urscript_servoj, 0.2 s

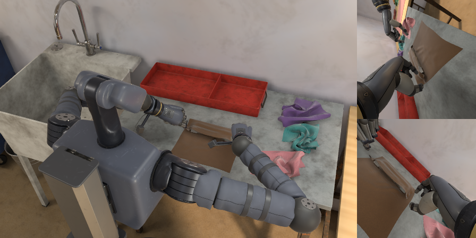R joints 46 74 -62 133 28 -43 54, 486 -215 71, 33 12 -94, 86 37 35, 18, tips 15 24 124, 15 70 126, 6 44 74, -10 40 66, -21 40 59. L joints 64 42 -76 127 45 -59 -8, 471 35 67, 53 5 -85, -10 99 0, 18, tips 15 -24 124, 15 -70 126, 6 -44 74, -10 -40 66, -21 -39 60. Torso joints 609. Base. Camera -472 -558 1141, 62 39 -68, 48 -87 -6
servoj([0.8064, 1.2991, -1.0892, 2.3251, 0.4949, -0.7566, 0.9338]) # right
rq_move(207) # right
set_thumb([0.015, 0.024, 0.124]) # right
set_index([0.015, 0.070, 0.126]) # right
set_middle([0.006, 0.044, 0.074]) # right
set_ring([-0.010, 0.040, 0.066]) # right
set_little([-0.021, 0.040, 0.059]) # right
servoj([1.1246, 0.7322, -1.3265, 2.2147, 0.7891, -1.0263, -0.1367]) # left
rq_move(207) # left
set_thumb([0.015, -0.024, 0.124]) # left
set_index([0.015, -0.070, 0.126]) # left
set_middle([0.006, -0.044, 0.074]) # left
set_ring([-0.010, -0.040, 0.066]) # left
set_little([-0.021, -0.039, 0.060]) # left
set_torso([0.609])
set_base([0.000, 0.000, 0.0000])

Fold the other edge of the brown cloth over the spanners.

servoj([0.9015, 1.3191, -1.1207, 2.3041, 0.7542, -0.7378, 0.6955]) # right
rq_move(201) # right
set_thumb([0.015, 0.022, 0.124]) # right
set_index([0.015, 0.072, 0.126]) # right
set_ring([-0.010, 0.040, 0.067]) # right
servoj([1.1526, 0.7300, -1.3086, 2.2041, 0.9071, -1.0429, -0.1407]) # left
rq_move(201) # left
set_thumb([0.015, -0.022, 0.124]) # left
set_index([0.014, -0.072, 0.126]) # left
set_middle([0.006, -0.044, 0.073]) # left
